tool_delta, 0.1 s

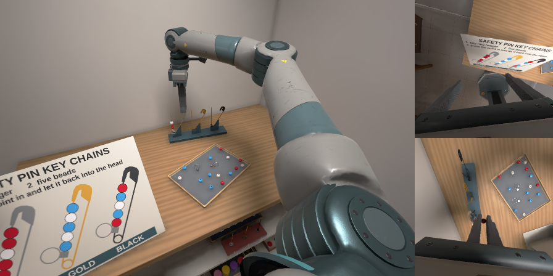R -99 391 724, 0 100 -1, 3 -1 -100, 14. L -403 230 151, 0 100 0, 67 0 74, 128. Base. Head -48 37. Camera 1402, 0 60 80, 100 0 0

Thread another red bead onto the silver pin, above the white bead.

R454471490501500481497 L500500500500500500500 B500500500
